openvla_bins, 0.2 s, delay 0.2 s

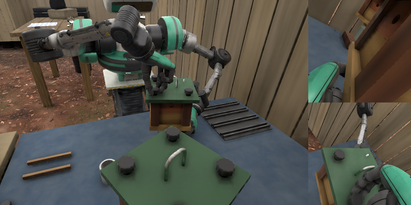R 4 -41 572, -1 86 51, 74 -34 58, 19, tips 14 29 125, 25 63 126, 6 62 125, -10 40 64, -21 40 57. L 63 101 719, -91 40 -9, -30 -49 82, 78, tips 15 2 124, 24 -91 126, 5 -91 126, -10 -43 56, -22 -42 51. Base. Camera 513, 0 -86 -51

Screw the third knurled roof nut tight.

128 128 128 127 197 169 9 128 128 128 128 128 128 128 128 128 128 128 127 128 128 127 128 128 128 128 128 128 169 128 128 128 128 128 128 128 128 128 128 128 128 128 128 128 128 128 128
